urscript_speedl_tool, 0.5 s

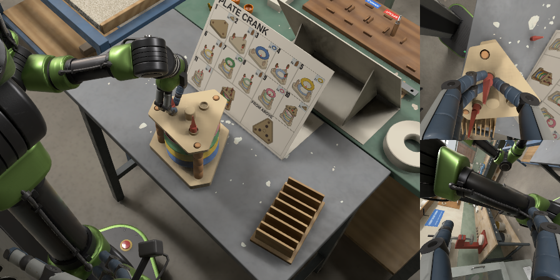R -188 599 203, -76 32 57, 51 84 21, 126, tips 0 -75 146, 12 74 147, -12 74 147. L -96 966 743, -3 100 -4, 54 5 84, 6, tips 0 12 145, 12 -13 147, -12 -10 146. Base. Camera 2019, 0 84 55, 100 0 0

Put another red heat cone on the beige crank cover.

speedl(in_tool([0.000, 0.000, 0.000, 0.00, 0.00, 0.00]), a=5) # right
rq_move(0) # right
set_thumb([0.000, 0.000, 0.000]) # right
set_index([0.000, 0.000, 0.000]) # right
set_middle([0.000, 0.000, 0.000]) # right
speedl(in_tool([0.000, -0.002, 0.007, 0.01, 0.00, 0.00]), a=5) # left
rq_move(255) # left
set_thumb([0.000, 0.000, 0.000]) # left
set_index([0.000, 0.000, 0.000]) # left
set_middle([0.000, 0.000, 0.000]) # left
set_base([0.000, 0.000, 0.000])
